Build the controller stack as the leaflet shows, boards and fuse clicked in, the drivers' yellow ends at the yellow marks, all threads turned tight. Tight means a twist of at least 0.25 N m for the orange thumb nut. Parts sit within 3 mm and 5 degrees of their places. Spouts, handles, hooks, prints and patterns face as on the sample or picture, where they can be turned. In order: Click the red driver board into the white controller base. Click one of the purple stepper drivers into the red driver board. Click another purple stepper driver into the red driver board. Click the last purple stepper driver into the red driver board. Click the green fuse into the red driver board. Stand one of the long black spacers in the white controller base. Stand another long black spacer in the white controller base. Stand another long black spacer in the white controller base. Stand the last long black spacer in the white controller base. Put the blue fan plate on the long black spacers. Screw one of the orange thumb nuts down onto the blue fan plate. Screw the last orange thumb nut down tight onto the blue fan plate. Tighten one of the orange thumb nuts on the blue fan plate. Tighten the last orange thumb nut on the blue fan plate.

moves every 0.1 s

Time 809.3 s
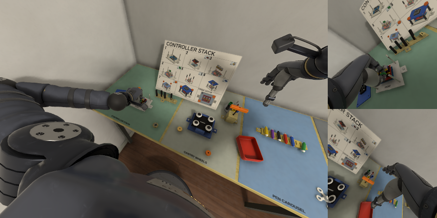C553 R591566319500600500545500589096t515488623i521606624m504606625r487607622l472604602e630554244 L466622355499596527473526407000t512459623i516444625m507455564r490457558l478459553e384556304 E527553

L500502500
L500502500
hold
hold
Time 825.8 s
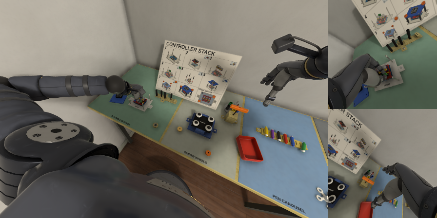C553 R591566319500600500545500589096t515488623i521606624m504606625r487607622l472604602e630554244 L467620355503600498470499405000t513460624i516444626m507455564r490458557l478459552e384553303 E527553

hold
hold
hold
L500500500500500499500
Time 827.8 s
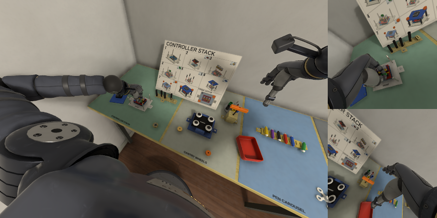C553 R591566319500600500545500589096t515488623i521606624m504606625r487607622l472604602e630554244 L467620355509600497472499404000t513460624i516444625m507455564r490458557l478459552e383552302 E527553

L500498500500499499500
L499498500499499498500
L499499501497499495500
L498500501496499493500
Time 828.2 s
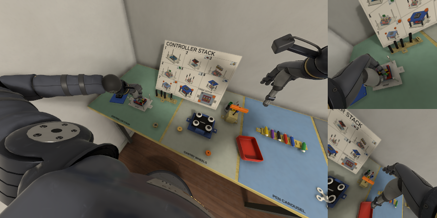C553 R591566319500600500545500589096t515488623i521606624m504606625r487607622l472604602e630554244 L467619356513599495473498404000t513460624i516444625m507455564r490458557l478459552e382551301 E527553

L498500501495499492500
L498500501496499492500
L498500500496499492500
L498500500497499493500
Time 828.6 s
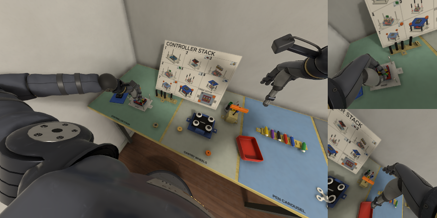C553 R591566319500600500545500589096t515488623i521606624m504606625r487607622l472604602e630554244 L466619355524596489474495403000t513460624i516444625m507455564r490458557l478459552e381548298 E527553

L499500500498500496500
L500500500
hold
hold
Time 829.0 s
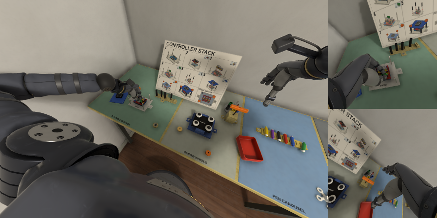C553 R591566319500600500545500589096t515488623i521606624m504606625r487607622l472604602e630554244 L466619356528595487474495404000t513460624i516444625m507455564r490458557l478459552e380547298 E527553

hold
L500500500501500502500
L500499500502500503500
L501499499502500504500
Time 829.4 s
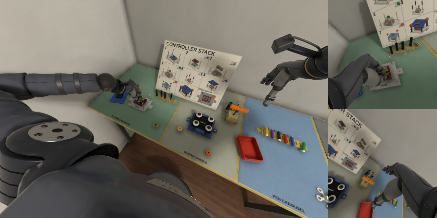C553 R591566319500600500545500589096t515488623i521606624m504606625r487607622l472604602e630554244 L466619356525596489475495403000t513460624i516444625m507455564r490458557l478459552e381548298 E527553

L501499499502500505500
L501500500503500505500
L500500500503500504500
L500500500501500503500
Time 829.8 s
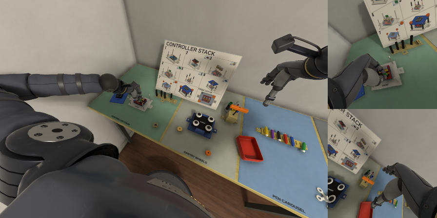C553 R591566319500600500545500589096t515488623i521606624m504606625r487607622l472604602e630554244 L466619356519598492475497403000t513460624i516444625m507455564r490458557l478459552e381549299 E527553

hold
hold
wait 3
L501500499
hold
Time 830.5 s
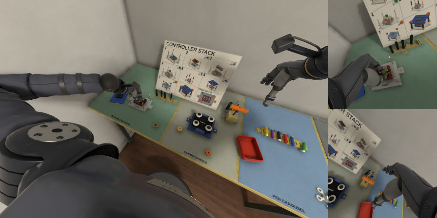C553 R591566319500600500545500589096t515488623i521606624m504606625r487607622l472604602e630554244 L466619356518598492475497403000t513460624i516444625m507455564r490458557l478459552e382549300 E527553

L501501500
hold
L500502500501500501500
L500501499502500502500
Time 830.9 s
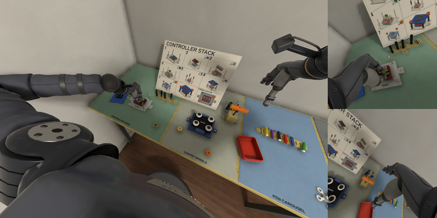C553 R591566319500600500545500589096t515488623i521606624m504606625r487607622l472604602e630554244 L466620356517598493475497403000t513460624i516444625m507455564r490458557l478459552e382550300 E527553

L501501499502500503500
hold
hold
hold
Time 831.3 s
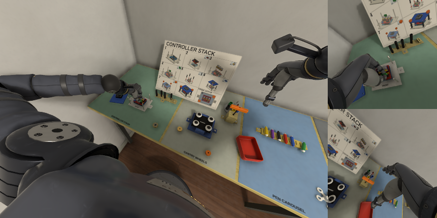C553 R591566319500600500545500589096t515488623i521606624m504606625r487607622l472604602e630554244 L466620356515599494475498403000t513460624i516444625m507455564r490458557l478459552e382551301 E527553

hold
hold
L499500500499500498500
L498499501497500495500
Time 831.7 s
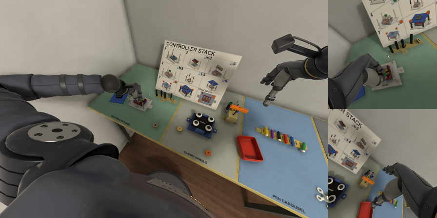C553 R591566319500600500545500589096t515488623i521606624m504606625r487607622l472604602e630554244 L466620356517598493475498403000t513460624i516444625m507455564r490458557l478459552e382550300 E527553

L496500501496500492500
L496500502496500491500
L497501501497500494500
hold
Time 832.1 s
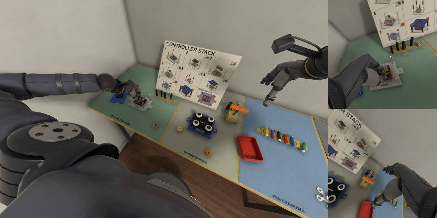C553 R591566319500600500545500589096t515488623i521606624m504606625r487607622l472604602e630554244 L465620356527596488474495403000t513460624i516444625m507455564r490458557l478459552e381547298 E527553

L501501500500500501500
L501501500501500502500
L501501499502500504500
L502502499503500506500
